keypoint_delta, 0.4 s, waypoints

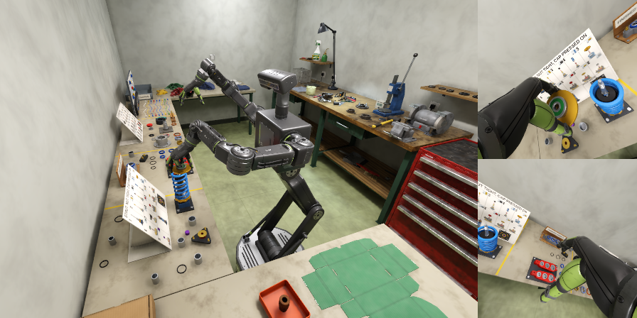R -268 406 1300, 0 100 0, -99 0 -15, 96, tips 15 -13 123, 24 106 124, 6 106 125, -10 41 66, -22 39 60. L -277 603 928, 0 100 -1, 94 0 34, 82, tips 15 2 126, 24 -95 127, 6 -94 125, -10 -43 56, -22 -42 51. Base. Camera 929, 0 51 86, 100 0 0

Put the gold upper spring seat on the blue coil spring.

R500500500500500501500500501t500500500i500500500m500500500r500500500l500500500 L456487591484500496511499506t501461499i499514502m500523497r500500500l501501501 B500500500
